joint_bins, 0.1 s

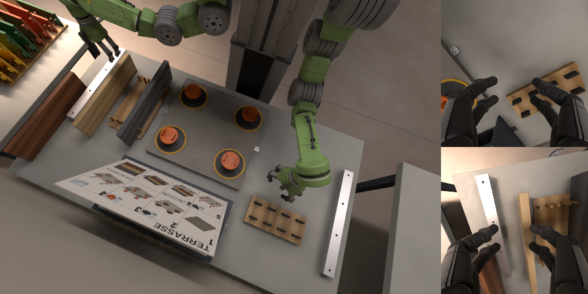R joints 73 -13 66 60 120 148 -36, 203 -591 974, 0 1 -100, 13 99 1, 53, tips 19 -34 146, 18 34 147, -18 34 147, -18 -34 147. L joints 13 -19 46 85 61 -148 -74, 424 270 920, 0 -1 -100, 53 85 -1, 58, tips 18 37 146, 18 -37 146, -18 -37 146, -18 37 146. Torso joints 795. Base. Camera 643 67 1691, -33 -8 -94, -39 92 6

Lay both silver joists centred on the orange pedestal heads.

124 149 113 118 135 119 133 105 128 128 128 128 128 128 128 128 128 128 128 128 141 136 123 124 124 133 120 104 128 126 128 128 132 127 128 132 127 128 124 127 128 128 128 128
